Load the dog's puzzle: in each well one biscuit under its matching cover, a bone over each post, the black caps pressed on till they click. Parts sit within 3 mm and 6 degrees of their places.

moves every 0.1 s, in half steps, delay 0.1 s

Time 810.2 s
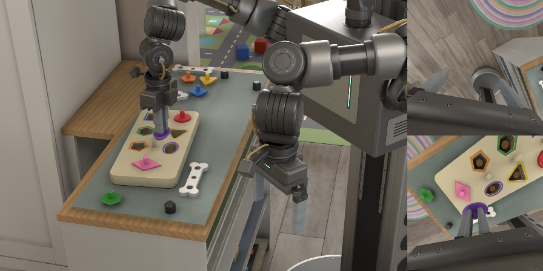C530 R466718638500600500547500588013e466630694 L524690503500600500450500587110e587613509

R518580580500472500500
R511590551502480500500
R505564521502490500500
R504528507
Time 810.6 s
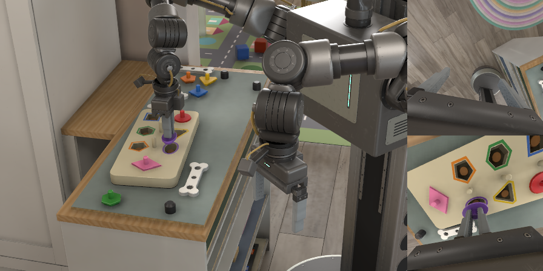C530 R469733652500600500531500595013e464639707 L524690504500600500450500587110e587613509

hold
R502498502
hold
R498506498
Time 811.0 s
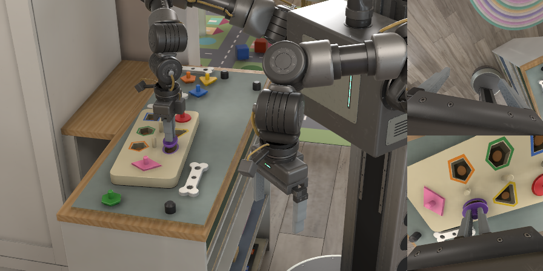C530 R469734652500600500530500595013e464641708 L524690503500600500450500587110e587613509

R500516498
R500522500
R500520500e495510497
R500516500e497504497
